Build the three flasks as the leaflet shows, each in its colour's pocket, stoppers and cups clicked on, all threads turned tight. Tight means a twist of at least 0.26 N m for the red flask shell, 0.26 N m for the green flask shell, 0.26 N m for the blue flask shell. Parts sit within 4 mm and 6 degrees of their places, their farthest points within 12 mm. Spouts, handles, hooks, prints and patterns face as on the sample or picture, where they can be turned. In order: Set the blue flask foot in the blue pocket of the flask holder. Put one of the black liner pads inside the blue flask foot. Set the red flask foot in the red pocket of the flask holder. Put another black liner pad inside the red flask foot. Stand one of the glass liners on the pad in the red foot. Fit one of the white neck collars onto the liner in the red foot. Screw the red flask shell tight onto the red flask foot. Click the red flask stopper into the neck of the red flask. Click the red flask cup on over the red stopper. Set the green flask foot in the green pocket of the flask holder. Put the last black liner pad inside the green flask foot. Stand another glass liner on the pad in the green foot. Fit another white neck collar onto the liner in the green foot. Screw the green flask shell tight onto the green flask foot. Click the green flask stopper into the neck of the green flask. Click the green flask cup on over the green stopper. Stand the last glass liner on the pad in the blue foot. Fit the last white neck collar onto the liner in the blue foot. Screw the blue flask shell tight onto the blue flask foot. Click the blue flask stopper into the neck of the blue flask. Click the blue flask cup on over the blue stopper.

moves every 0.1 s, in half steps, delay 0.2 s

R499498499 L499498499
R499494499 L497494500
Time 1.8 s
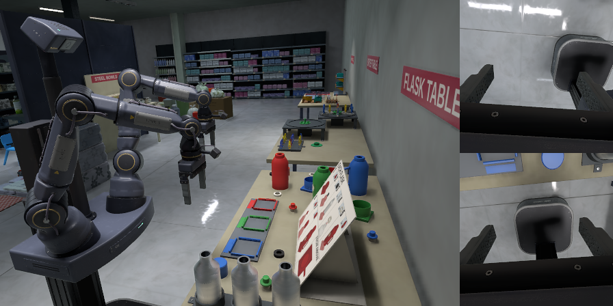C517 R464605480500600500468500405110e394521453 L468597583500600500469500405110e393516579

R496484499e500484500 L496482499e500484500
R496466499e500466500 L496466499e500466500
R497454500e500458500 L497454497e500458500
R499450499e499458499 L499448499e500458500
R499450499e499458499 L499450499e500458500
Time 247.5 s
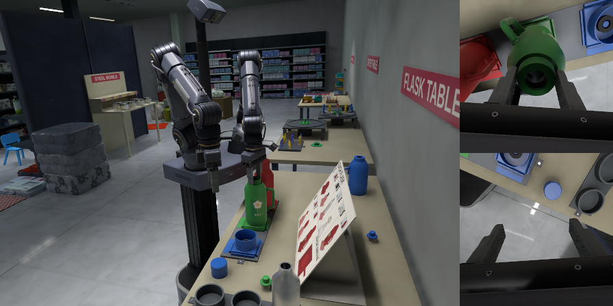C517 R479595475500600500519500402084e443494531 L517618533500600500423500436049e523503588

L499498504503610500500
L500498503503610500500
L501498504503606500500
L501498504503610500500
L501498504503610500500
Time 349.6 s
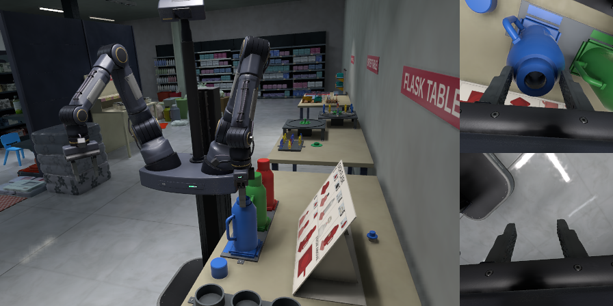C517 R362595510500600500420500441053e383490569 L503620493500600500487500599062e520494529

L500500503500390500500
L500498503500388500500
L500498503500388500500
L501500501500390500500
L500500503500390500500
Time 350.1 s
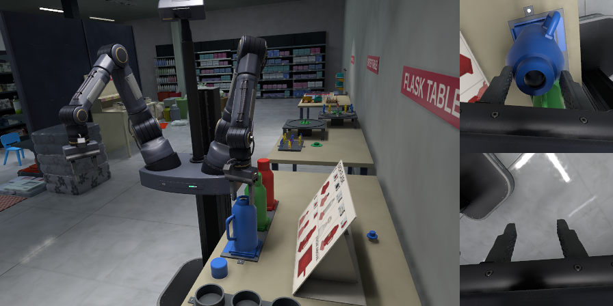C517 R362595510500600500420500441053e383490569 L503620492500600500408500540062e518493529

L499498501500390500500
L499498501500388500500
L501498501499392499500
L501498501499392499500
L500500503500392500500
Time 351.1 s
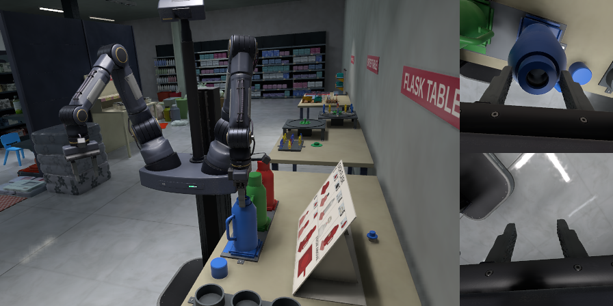C517 R362595510500600500420500441053e383490569 L503620492500600500509500400062e509491528

L500500503499392499500
L500498503500406500500
L500498503500426500500
L500498503500454500500
hold
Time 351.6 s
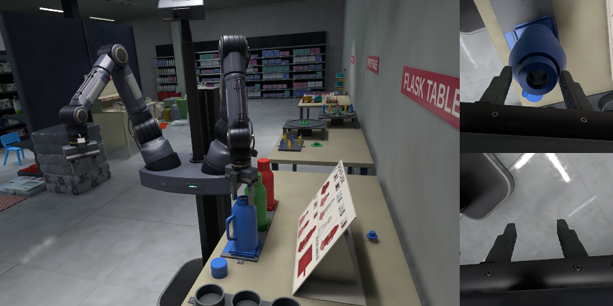C517 R362595510500600500420500441053e383490569 L503620492500600500585500447062e501491527

hold
L501500501500500500480
hold
hold
hold
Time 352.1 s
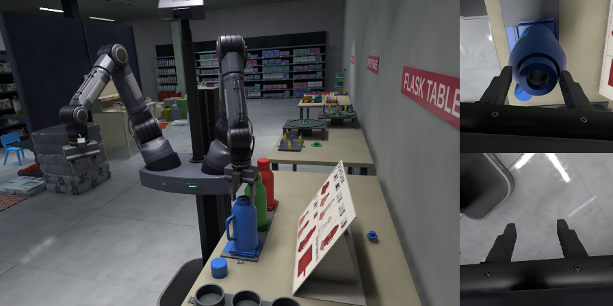C517 R362595510500600500420500441053e383490569 L503620492500600500589500454062e500491527

hold
hold
L500498503500502500500
L500498503499522499500
L500500503500550500500
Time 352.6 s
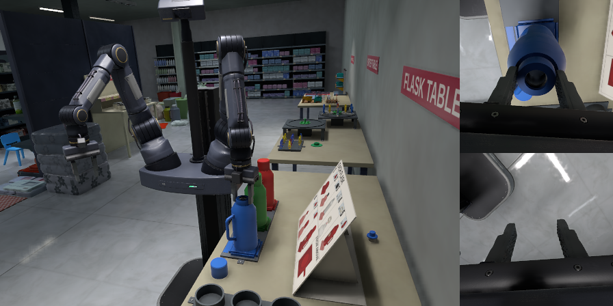C517 R362595510500600500420500441053e383490569 L503620492500600500588501453049e500491527

L501500501500578500490
L501500501499596501500
L500500503499606501500
L499500501499612501500
L499500501499610501500
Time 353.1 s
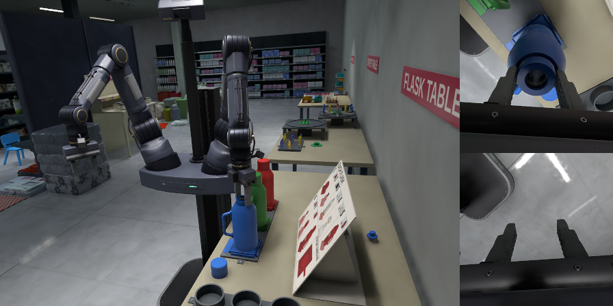C517 R362595510500600500420500441053e383490569 L503620492500600500534500406049e506491527

L499500501500606503500
L499500501500610503500
L497500503500612503500
L497500503500608503500
L497500503500608503500
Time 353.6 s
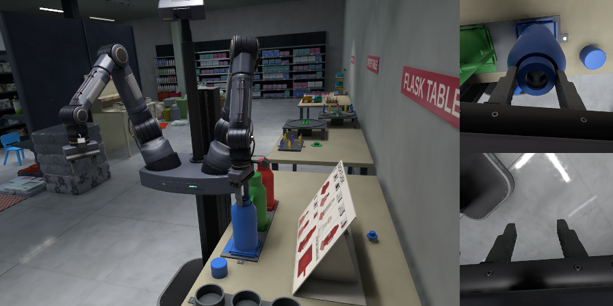C517 R362595510500600500420500441053e383490569 L503620492501600500435501424049e513492528

L497500503500608503500
L497500503501608501500
L497500503503610503500
L499500504503610503500
L499500504503610503500
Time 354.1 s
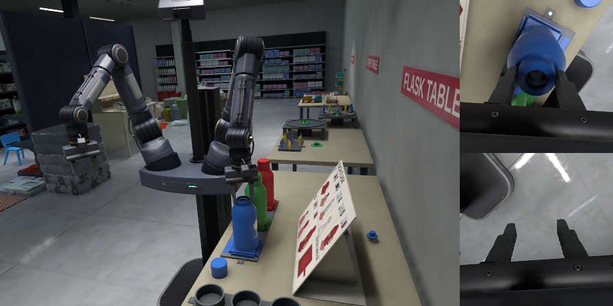C517 R362595510500600500420500441053e383490569 L503620492501600500401501515049e517493528

L499500504503608503500
L499500504501610501500
L499500504503610500500
L497500503503608500500
L499500504503612500500
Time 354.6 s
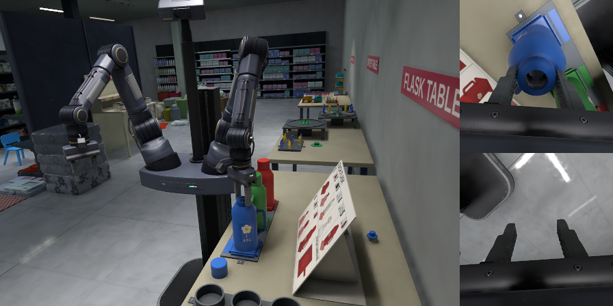C517 R362595510500600500420500441053e383490569 L503620492500600499462501593049e520494528

L499500504503612500500
L499500504503608500500
L500500503503610500500
L500500503503610500500
L500500503501592499500
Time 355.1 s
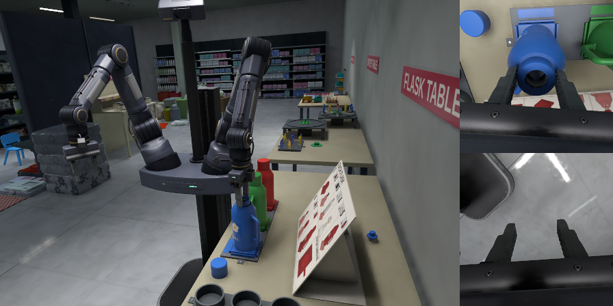C517 R362595510500600500420500441053e383490569 L503620492500600499561501579049e523495528

L500500503501572499500
L500500503501552499500
L500500503501536499500
L500500503501526499500
L500500503500518500500
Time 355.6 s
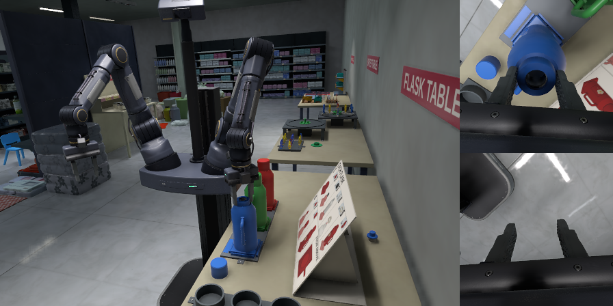C517 R362595510500600500420500441053e383490569 L503620492500600499596500528049e524495528

L500500503500516500500
L500500503501514499500
L500500503500514500500
L501500501500514500500
L501500501500514500500
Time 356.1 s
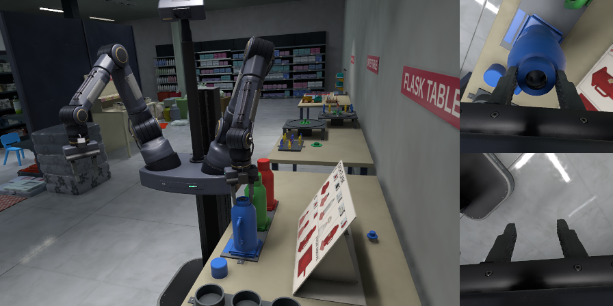C517 R362595510500600500420500441053e383490569 L503620492500600499599500513049e525496528

L500500503500514500500
L500500503501514499500
L500500503501514499500
L500500503500514500500
L500500503500512500500
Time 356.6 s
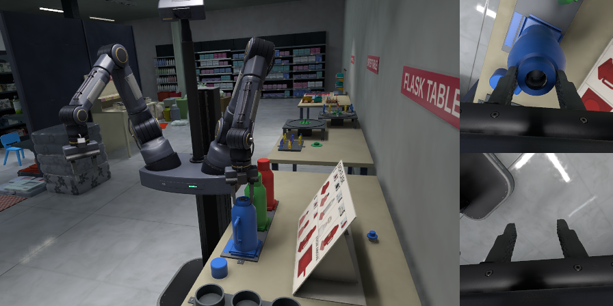C517 R362595510500600500420500441053e383490569 L503620492500600500600500500049e525496528

L500500503500514500500
L500500503500514500500
L500500503500516500500
L499500501500518500500
L499500501500520500500
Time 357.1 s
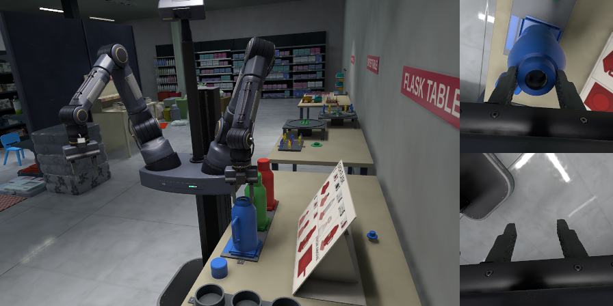C517 R362595510500600500420500441053e383490569 L503620492500600500599500487049e525496528

L500500503500520500500
L500500503500514500500
L500500503500506500500
hold
hold
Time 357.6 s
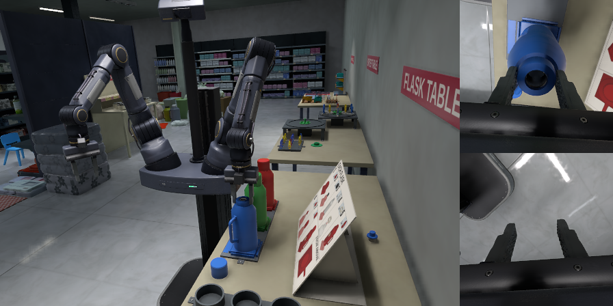C517 R362595510500600500420500441053e383490569 L503620492500600500596500473049e526496528

L499500501500500500513
hold
hold
hold
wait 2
L501498501500490500500
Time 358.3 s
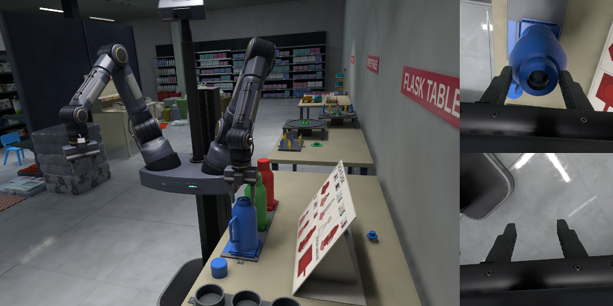C517 R362595510500600500420500441053e383490569 L503621492500600500596500473062e526496528

L501498501500466500500
L500498503499438499500
L500498503499414499500
L500498503500396500500
L500500500500392500500
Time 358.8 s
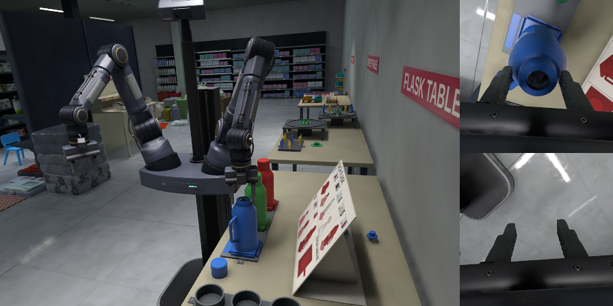C517 R362595510500600500420500441053e383490569 L503620493500600500599500516062e524496528

L500500500500388500500
L500498503500390500500
L500498503499390499500
L500500503499392499500
L500500503500392500500
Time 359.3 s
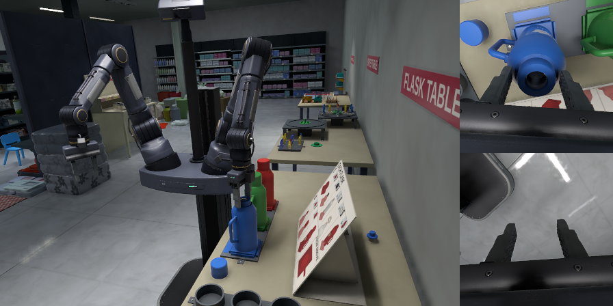C517 R362595510500600500420500441053e383490569 L503620492500600500537500593062e522495528

L500498503500390500500
L500498500500398500500
L500498500500418500500
L500500503500442500500
L500500503500470500500
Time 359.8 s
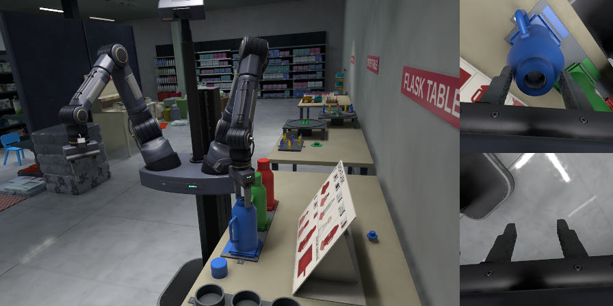C517 R362595510500600500420500441053e383490569 L503620492500600500446500584062e519494528

L500498503500492500500
hold
hold
L500500503500500500481
hold
hold
